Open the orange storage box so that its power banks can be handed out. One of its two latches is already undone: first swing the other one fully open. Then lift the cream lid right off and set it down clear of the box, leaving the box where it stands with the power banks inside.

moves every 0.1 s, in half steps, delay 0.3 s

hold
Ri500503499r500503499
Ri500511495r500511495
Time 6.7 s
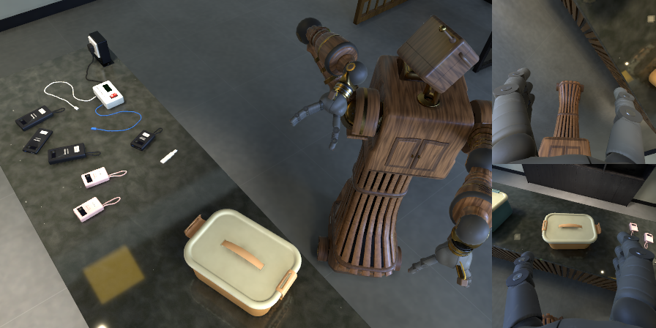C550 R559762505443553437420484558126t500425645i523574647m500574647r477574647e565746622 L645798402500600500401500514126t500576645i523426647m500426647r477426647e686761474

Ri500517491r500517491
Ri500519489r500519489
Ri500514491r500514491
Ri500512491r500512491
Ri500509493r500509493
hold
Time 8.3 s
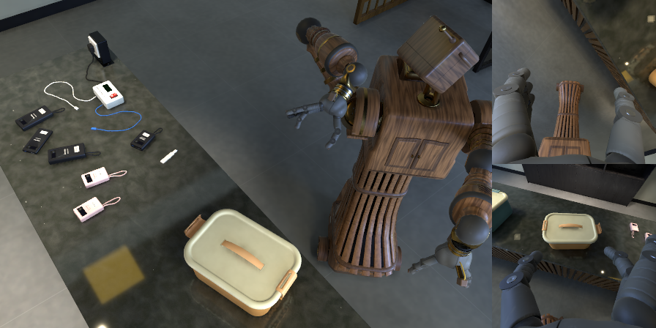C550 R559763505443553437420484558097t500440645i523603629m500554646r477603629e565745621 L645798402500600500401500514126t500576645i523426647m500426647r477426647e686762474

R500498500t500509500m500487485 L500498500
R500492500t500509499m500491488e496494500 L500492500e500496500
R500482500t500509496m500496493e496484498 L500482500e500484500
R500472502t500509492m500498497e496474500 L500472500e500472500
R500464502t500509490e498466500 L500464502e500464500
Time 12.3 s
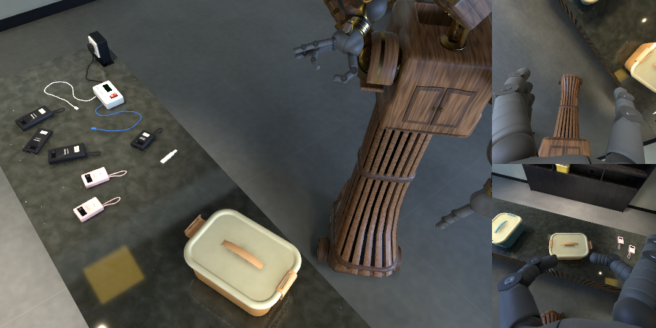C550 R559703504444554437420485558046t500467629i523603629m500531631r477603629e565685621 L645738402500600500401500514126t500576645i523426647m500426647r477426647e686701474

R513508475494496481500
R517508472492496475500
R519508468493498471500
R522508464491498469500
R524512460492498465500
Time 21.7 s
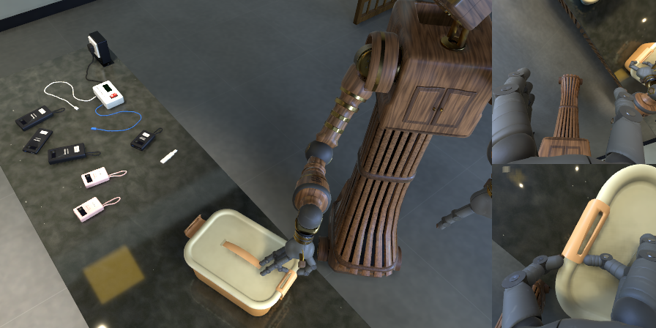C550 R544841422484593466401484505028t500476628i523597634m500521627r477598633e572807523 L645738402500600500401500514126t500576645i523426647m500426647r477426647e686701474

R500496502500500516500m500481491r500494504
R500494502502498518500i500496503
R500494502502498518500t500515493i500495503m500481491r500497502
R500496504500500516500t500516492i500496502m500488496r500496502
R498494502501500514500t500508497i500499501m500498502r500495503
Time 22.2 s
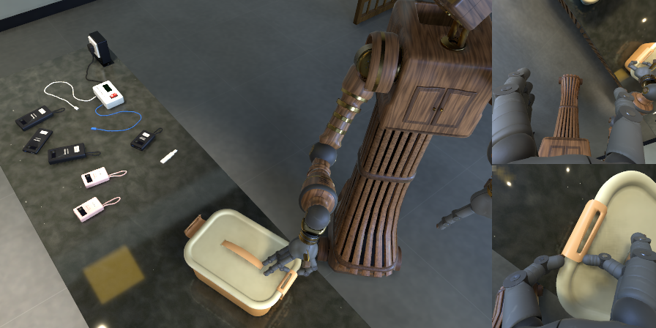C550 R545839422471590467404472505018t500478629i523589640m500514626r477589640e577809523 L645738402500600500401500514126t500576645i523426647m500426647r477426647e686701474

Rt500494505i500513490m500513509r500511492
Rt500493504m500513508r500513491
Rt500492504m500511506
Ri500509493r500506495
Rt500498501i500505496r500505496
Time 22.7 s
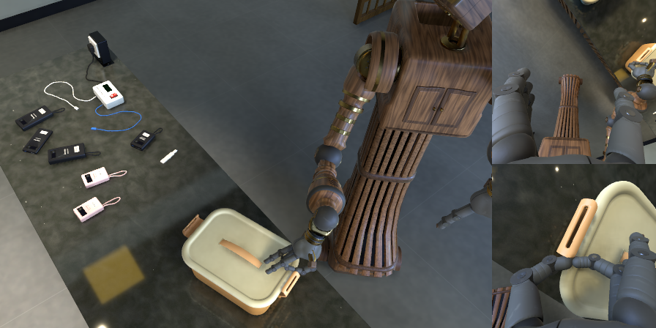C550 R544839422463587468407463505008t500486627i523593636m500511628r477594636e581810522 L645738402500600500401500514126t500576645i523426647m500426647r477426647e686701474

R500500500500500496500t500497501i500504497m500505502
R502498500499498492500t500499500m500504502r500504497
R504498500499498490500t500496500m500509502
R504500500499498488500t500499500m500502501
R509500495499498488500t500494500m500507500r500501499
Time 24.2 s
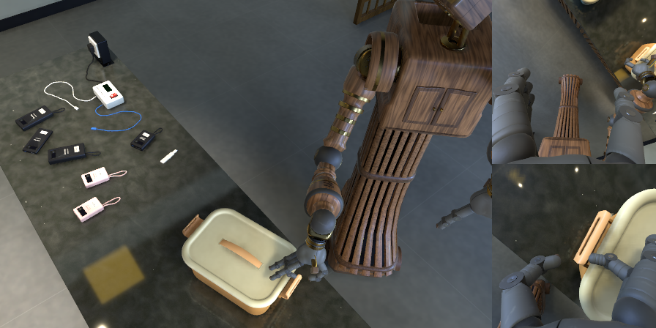C550 R553840416483593467402483504042t500470629i523602629m500530631r477601630e581807517 L645738402500600500401500514126t500576645i523426647m500426647r477426647e686701474

R498472500
R487454509m500500499
R480444514m500499500
R480446516m500498500
R483454512
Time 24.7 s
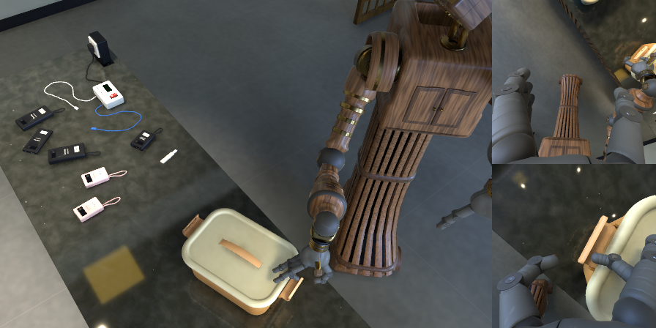C550 R555837414483593467401484504047t500468629i523602629m500533631r477601630e582806515 L645738402500600500401500514126t500576645i523426647m500426647r477426647e686701474

R489472509
R496488504500500498500
hold
hold
hold
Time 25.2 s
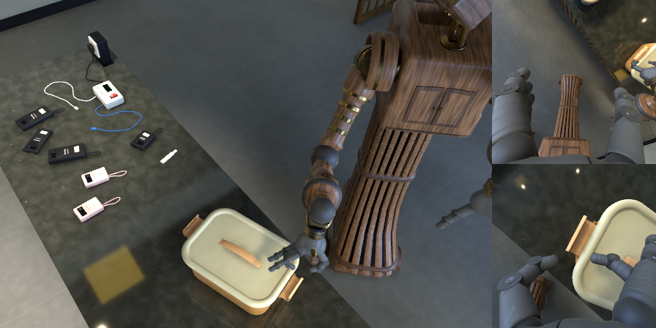C550 R551826418484593467401484504046t500468629i523602629m500531630r477601630e576804515 L645738402500600500401500514126t500576645i523426647m500426647r477426647e686701474

Rt500497503i500498501m500503503r500499500
Rt500489511i500491507m500514511r500493505
Rt500475516i500481513m500529516r500483511
Rt500462514i500478514m500537513r500478513
Rt500470507i500479511m500525506r500483508
hold
Rt500490498m500506499
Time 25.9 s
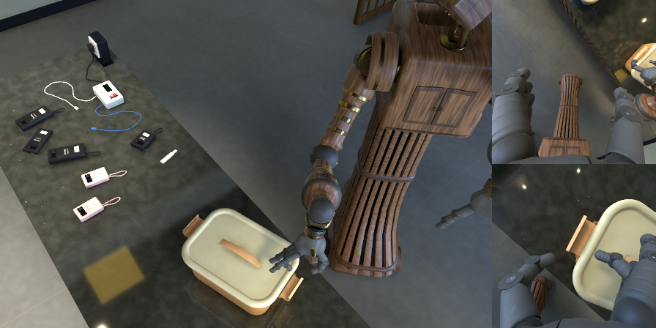C550 R550826417484593467401485504081t500453642i523591638m500551644r477588641e575803515 L645738402500600500401500514126t500576645i523426647m500426647r477426647e686701474

Rr500500499
hold
R494500503500496500500t500502500i500498501m500499500r500499500
R483498508504490502500t500507502i500495501m500495501r500497501
R471498513506484503500t500502500i500496500m500497500r500498500
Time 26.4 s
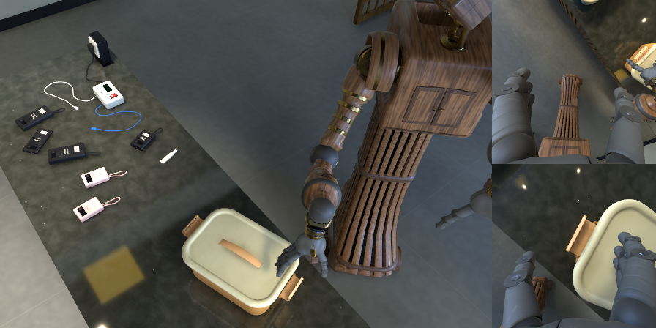C550 R550826417484593467401485504126t500426645i523574646m500573647r477574647e575803515 L645738402500600500401500514126t500576645i523426647m500426647r477426647e686701474

R464498516508480501500t500503499i500495500m500495500r500496500
R462500518508478501500t500502499i500496500m500496500r500496500
R462498518508478501500t500503499i500495500m500495500r500496500
R460498518510478501500t500503500i500495500m500496500r500496500
R460498518510478501500t500503500i500496500m500496500
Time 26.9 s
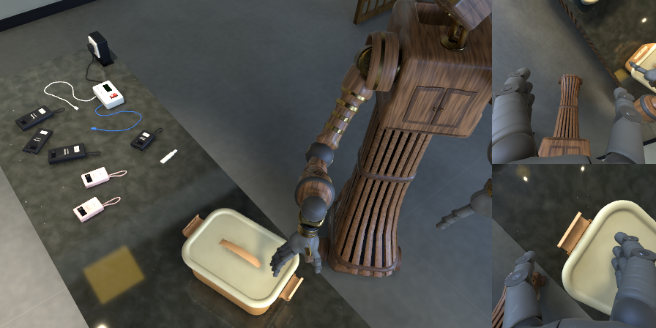C550 R544826420487594469402484490121t500430646i523568647m500568647r477570647e569801517 L645738402500600500401500514126t500576645i523426647m500426647r477426647e686701474

R462498518508478503500t500508500i500496500m500496500r500492500
R462498516508478503500t500503500i500496500m500496500r500497500
R460498516508478501500t500508500i500496500m500496500r500492500
R462498518508478501500t500502500i500496500m500496500r500497500
R462498518508478503500t500508500i500496500m500496500
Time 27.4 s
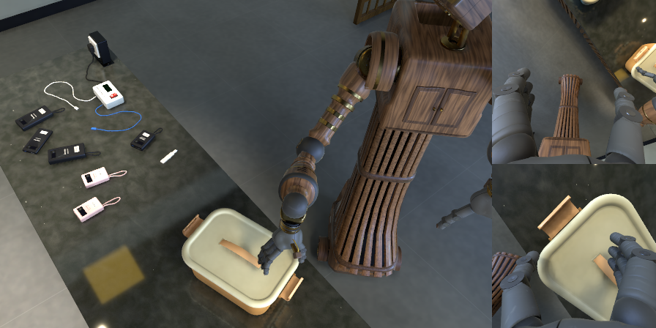C550 R534826425491596474406484471111t500434645i523562647m500562647r477564647e562797518 L645738402500600500401500514126t500576645i523426647m500426647r477426647e686701474

R462498518510478503500t500502500i500495500m500496500r500497500
R460498518510478503500t500508500i500495500m500496500
R462500516508478501500t500502500i500495500m500496500
R462498516508478501500t500508499i500495500m500496500r500491499
R462498518508478503500i500495500m500496500r500497499
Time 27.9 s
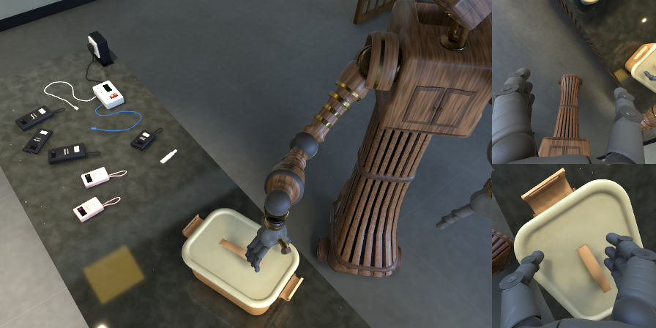C550 R524826430495598481415486450097t500442646i523556647m500557647r477558647e556792518 L645738402500600500401500514126t500576645i523426647m500426647r477426647e686701474

R462498518508478503500t500508500i500495500m500496500r500491500
R460498518510478503500t500505500i500495500m500496500r500495500
R462498518510478501500t500506500i500495500m500495500r500495500
R464498516508478501500i500495500m500495500r500495500
R464498516508480503500t500500499i500495500m500495500r500495500
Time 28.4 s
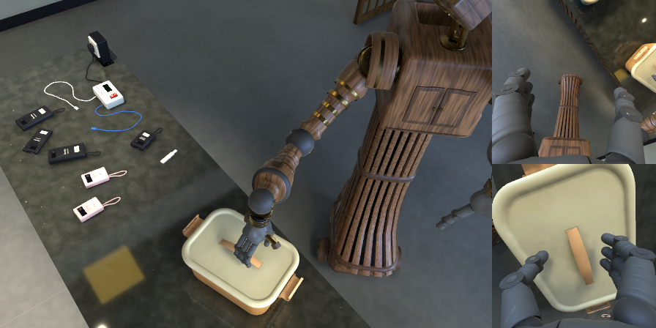C550 R513826435497599488427489432084t500450645i523549647m500551647r477551647e552786517 L645738402500600500401500514126t500576645i523426647m500426647r477426647e686701474

R471498513506484503500t500500499i500496500m500495500r500495500
R483500510504488500500t500501500m500495500
R493498505t500503500
Rt500501500m500499500
R500498500t500507500i500496500m500497500r500496500
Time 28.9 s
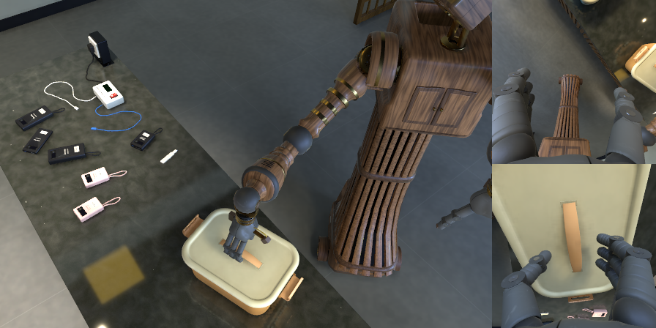C550 R504825439497600495442494419074t500454645i523542647m500545647r477543647e549781515 L645738402500600500401500514126t500576645i523426647m500426647r477426647e686701474

R500500500t500502500i500499500m500499500r500499500
Rt500507500i500496500m500496500r500497500
Rt500499500i500501500m500501500r500501500
Rt500502500i500499500m500498500r500499500
R500504500m500499500
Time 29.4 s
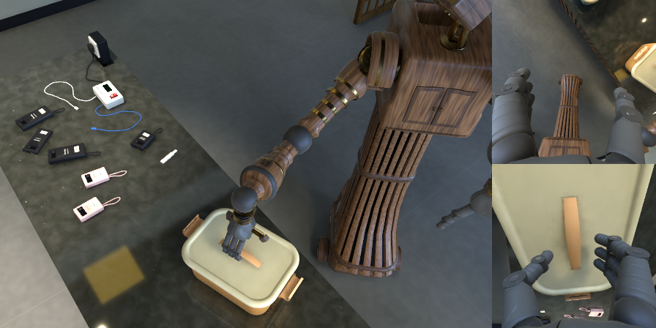C550 R503825440497600495444495417066t500458645i523540647m500541647r477540647e549780514 L645738402500600500401500514126t500576645i523426647m500426647r477426647e686701474

R500512500t500503500i500497500m500497500r500497500
R500516502t500505500
R500516502t500502500
R500516500500500502500t500503500i500498500m500498500r500498500
R500518500t500510498i500494499m500494499r500494499
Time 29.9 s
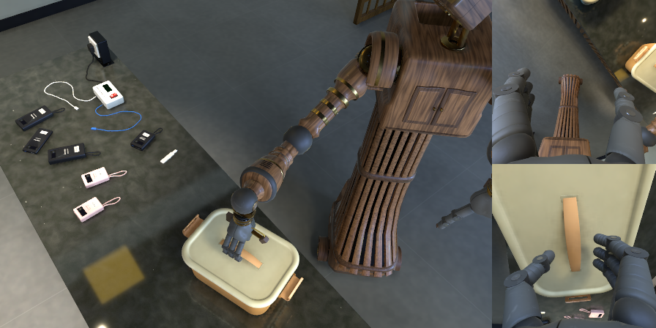C550 R502828440497600496444495417060t500461645i523537647m500538647r477538647e549781514 L645738402500600500401500514126t500576645i523426647m500426647r477426647e686701474

R502518502t500505500i500495500m500495500r500495500
R502516502t500505500i500495500m500495500r500495500
R500516500t500503501i500496500m500495500r500496500
R500516502t500501500i500499500m500499500r500499500
R500512500t500509498i500496499m500496499r500496499
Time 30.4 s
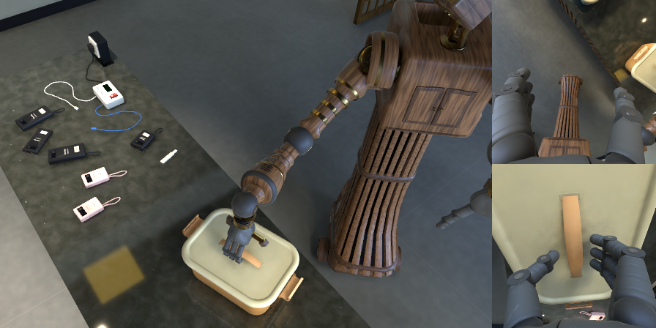C550 R503832440497600496444494417048t500467644i523532646m500533646r477533646e550782515 L645738402500600500401500514126t500576645i523426647m500426647r477426647e686701474

R500512500t500501500i500499500m500499500r500499500
Rt500508498i500496499m500495499r500496499
Rt500515497i500492499m500492499r500492499
Rt500521494i500489498m500488498r500489498
Rt500517495i500490498r500490498
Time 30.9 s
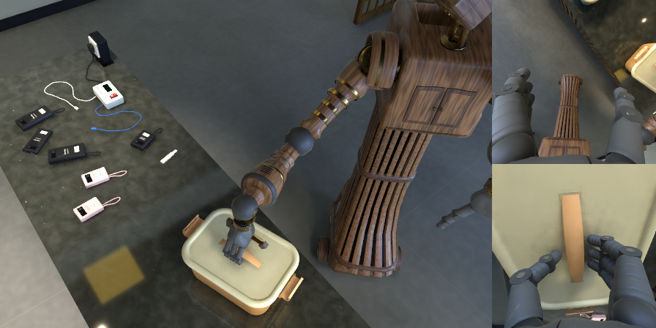C550 R502835440497600496444494417040t500471644i523529646m500529646r477529646e551782514 L645738402500600500401500514126t500576645i523426647m500426647r477426647e686701474

Rt500512497i500492499m500492499r500492499
Rt500511497i500493499m500494499r500494499
Rt500512496i500492499m500493499r500492499
Rt500512496i500492499m500493499r500492499
Rt500511496i500493499m500493499r500493499
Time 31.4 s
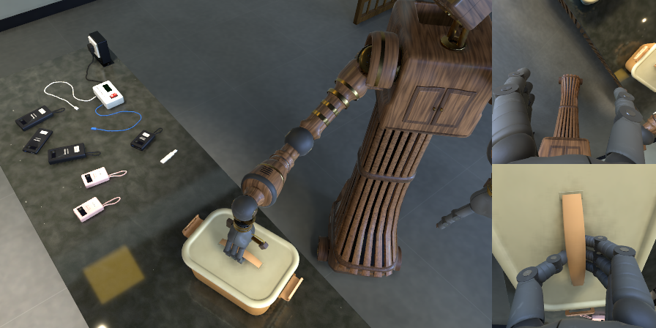C550 R503836440497600496444495417014t500486641i523518644m500518645r477518644e551783514 L645738402500600500401500514126t500576645i523426647m500426647r477426647e686701474

Rt500511496i500493499m500494499r500494499
Rt500510497i500494499m500495499r500495499
R500488498t500509497i500495499m500496499r500495499
R500472498t500509497i500495499m500496499
R500452500t500509496i500495499m500495499r500495499
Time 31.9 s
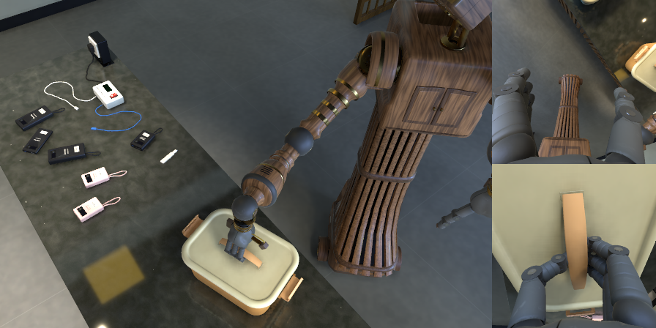C550 R503836440497600495444494417000t500493639i523510644m500509643r477510644e551783515 L645738402500600500401500514126t500576645i523426647m500426647r477426647e686701474

R500438502t500509496i500495499r500495499
R500436502t500510496i500494499m500494499r500494499
R500444502
R500462500m500494498
R500484500t500512494i500494498m500493497r500494498
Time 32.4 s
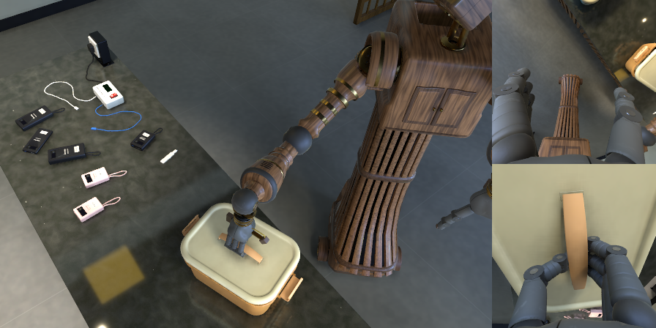C550 R502826440497600495444494417000t500494640i523509644m500509644r477509644e549781515 L645738402500600500401500514126t500576645i523426647m500426647r477426647e686701474

hold
hold
hold
R490498521500494500500
R475498544500486500500
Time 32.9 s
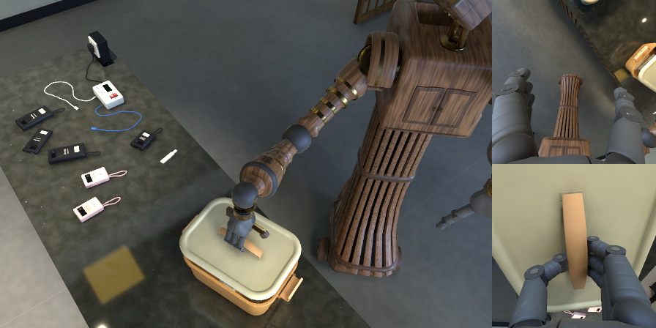C550 R502820440497600496444494417000t500494641i523508644m500508644r477509644e548779514 L645738402500600500401500514126t500576645i523426647m500426647r477426647e686701474

R457498566500478500500
R448498581500472498500
R443498589500470498500
R443498589500470500500
R443498587500468500500t500512495m500492497
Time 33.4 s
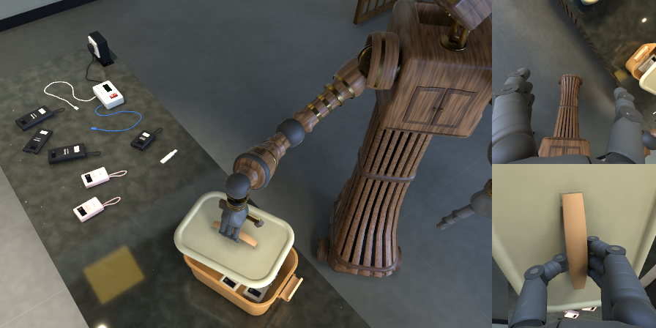C550 R494820453498600495457495410000t500494641i523508644m500508644r477509644e541779526 L645738402500600500401500514126t500576645i523426647m500426647r477426647e686701474

R445498587500468500500
R445500587500470500500
R443502589500470500500
R441502588500470500500t500512494m500490496r500493498
R443504587500468500500
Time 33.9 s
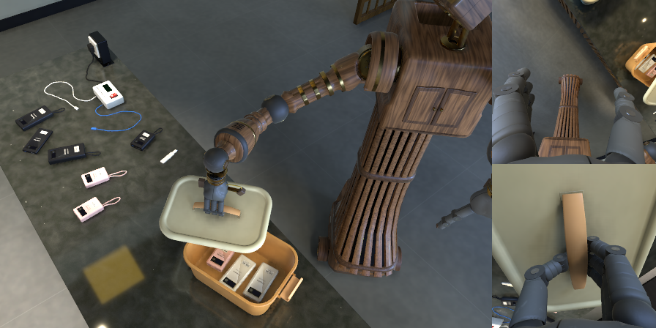C550 R480820474499600495483495402000t500495641i523509644m500508644r477509644e531774545 L645738402500600500401500514126t500576645i523426647m500426647r477426647e686701474

R443506587500468500500
R443506587500470500500
R443506585500470500500
R443508585500470500500
R443508585500470500500
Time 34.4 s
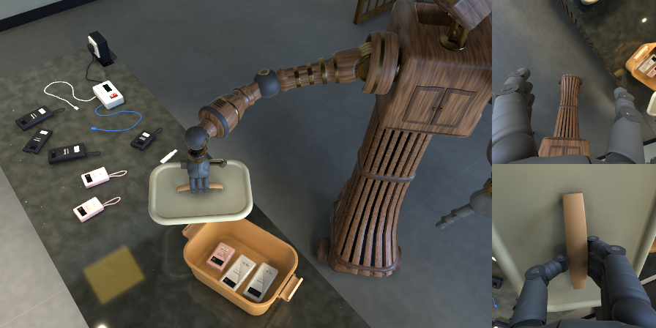C550 R465822498500600494512494401000t500495641i523509644m500508644r477509645e524760562 L645738402500600500401500514126t500576645i523426647m500426647r477426647e686701474

R446508581502470500500
R458504562502476500500
R476504540502484500500
R490502519
hold
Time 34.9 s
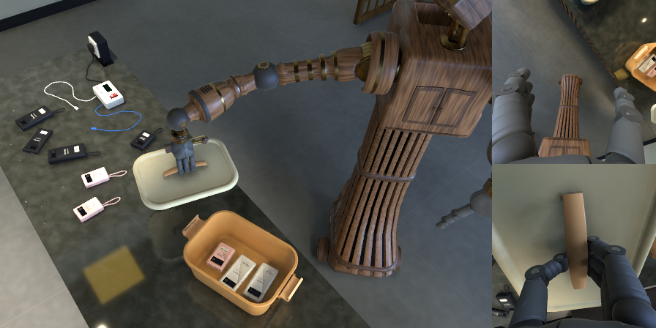C550 R450824520502600495539494408000t500495641i523509644m500508644r477509645e523754565 L645738402500600500401500514126t500576645i523426647m500426647r477426647e686701474

Ri500494499m500489495
hold
hold
R500504500e500506500 L500506500e500506500
R500516500e500518500 L500518500e500518500
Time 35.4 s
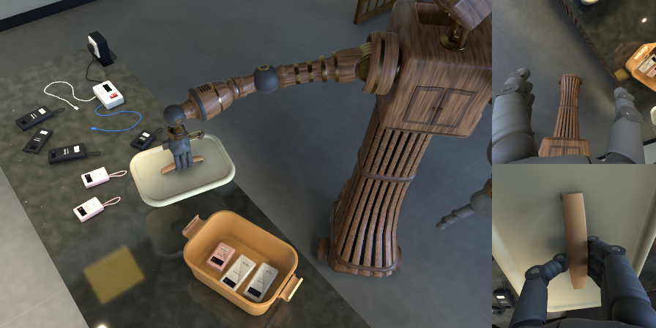C550 R447825524502600495543495410000t500495641i523509645m500508644r477509645e523756563 L645738402500600500401500514126t500576645i523426647m500426647r477426647e686701474

R500528500e500530500 L502530500e500532500
R500540500e500540498 L502540502e500536502
R500548500e500548496 L502548502e500542500
R500554500e502552496 L500554502e500548498
R500546500e500546498 L500548500e500548498
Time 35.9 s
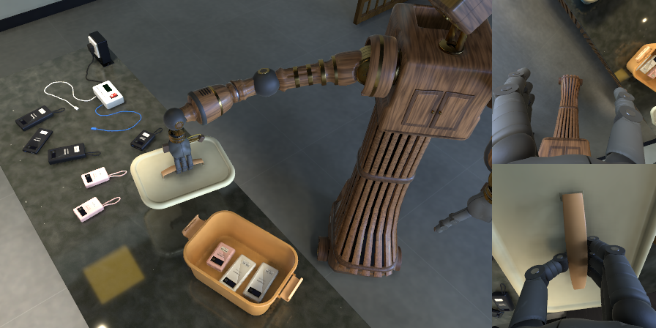C550 R447830524502600495543495410000t500494641i523508645m500508644r477509645e523759563 L645743402500600500401500514126t500576645i523426647m500426647r477426647e686705474

R500542500m500488494e500544500 L502544502e500544500
R500540500e500542502 L504542502e500544500
R502542500e500544502 L504544502e500544500
R500542500e500544500 L502544502e500544500
R500544502e500544500 L502546502e500544500
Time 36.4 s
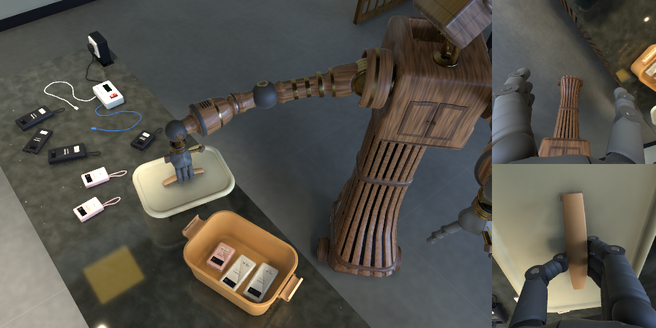C550 R447844524502600496543495410000t500494641i523508645m500508644r477509645e523773562 L645757402500600501401500514126t500576645i523426647m500426647r477426647e686717474

R500544500e500542502 L500544502e500544500
R500542500r500494499e500542502 L502542502e500544500
R500542500e500542500 L502544502e500544500
R502538502e500540502 L502542502e500544500
R502530500e497534506 L502532500e500542500
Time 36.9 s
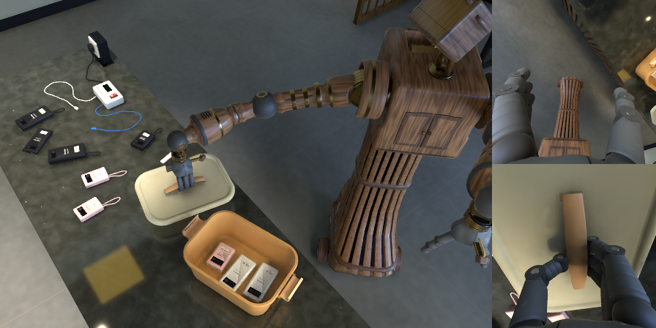C550 R447856524502600495543495410000t500494641i523508645m500508644r477509645e523785562 L645770402500600501401500514126t500576645i523426647m500426647r477426647e686730474

R500518500e497522506 L502518500e500530500
Le500512500
L502500502
hold
hold
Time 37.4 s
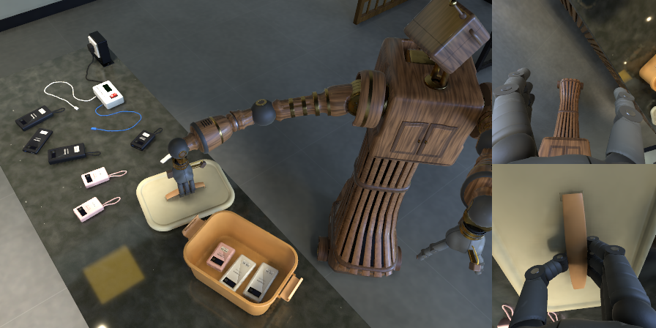C550 R447865524502600496543495410000t500494641i523508645m500508644r477508645e523795563 L645778402500600500401500514126t500576645i523426647m500426647r477426647e686741474

hold
R500510500m500487494 L500500500
R500518502
R502522500
R500518500
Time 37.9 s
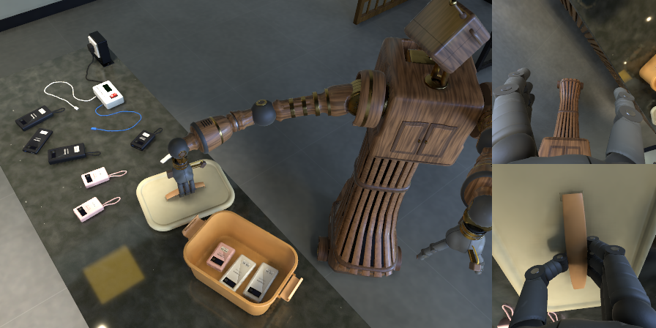C550 R447865524502600496543495410000t500494641i523508645m500508644r477508645e523795563 L645778402500600500401500514126t500576645i523426647m500426647r477426647e686740475

R500510500
hold
R502502500500500500500
hold
hold
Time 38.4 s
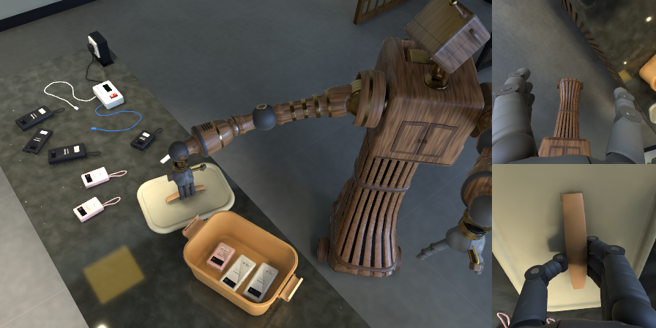C550 R447869524502600495543495410000t500494642i523508645m500507644r477508645e524799560 L645778402500600500401500514126t500576645i523426647m500426647r477426647e686740475

Rt500511495i500496499m500488494r500496499
R500500502t500508497i500498500m500490495r500498500
Rt500505498i500499500m500493497r500499500
Rt500502499m500498499
Rt500499500i500501500m500501500r500501500
Rt500498500i500502500m500502500r500502500
Rt500497500i500504500m500503499r500504500
Rt500497500
Rm500502500
Rt500497501
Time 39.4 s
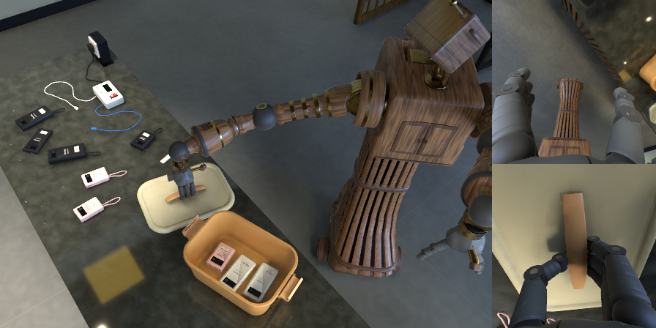C550 R447869524502600495543495410000t500493642i523510645m500509645r477509645e524798561 L645778402500600500401500514126t500576645i523426647m500426647r477426647e686740475

Rt500492502i500506501m500504501r500506501
R500498500t500488503i500508502m500505501r500508502
Rt500486504i500509503m500506502r500509503
Rt500486504i500505502r500505502
Rt500484504i500503501m500506502r500503501
R500502502t500485503m500504501
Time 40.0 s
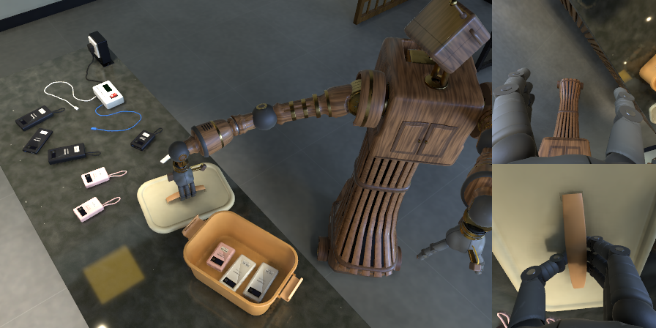C550 R447869524502600495543495410009t500488642i523515645m500514645r477515645e524798560 L645778402500600500401500514126t500576645i523426647m500426647r477426647e686740475

R500502502t500484502i500503499m500505500r500503499
Rt500485502i500503500m500504500r500504500
Rt500488501i500503500r500503500
Ri500502500
Rt500491501i500504500m500504500r500503500
